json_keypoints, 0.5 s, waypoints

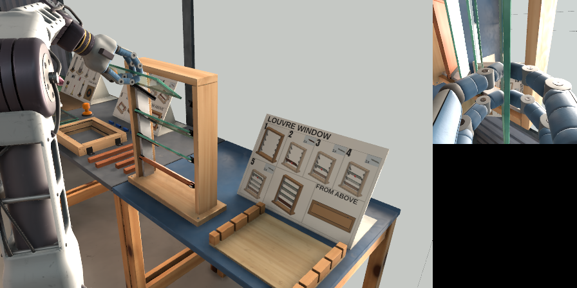R 869 77 446, 67 -44 -60, 50 -32 80, 0, tips 19 -6 146, 18 9 147, -18 8 146, -18 -7 146. Camera -37 -341 676, 89 18 -41, 20 -98 0
{"arm": {"points": [789.1, 130.3, 518.3, 864.1, 80.2, 438.5, 874.1, 73.7, 454.5], "thumb": [18.8, -6.4, 146.4], "index": [18.4, 8.6, 146.7], "middle": [-18.4, 8.0, 146.2], "ring": [-18.4, -7.1, 145.8]}}

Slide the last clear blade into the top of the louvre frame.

{"arm": {"points": [813.7, 110.9, 487.4, 890.6, 60.8, 409.4, 900.5, 54.6, 425.7], "thumb": [18.7, 23.7, 126.0], "index": [18.4, -33.6, 115.1], "middle": [-18.4, -32.8, 115.6], "ring": [-18.4, 31.2, 116.6]}}
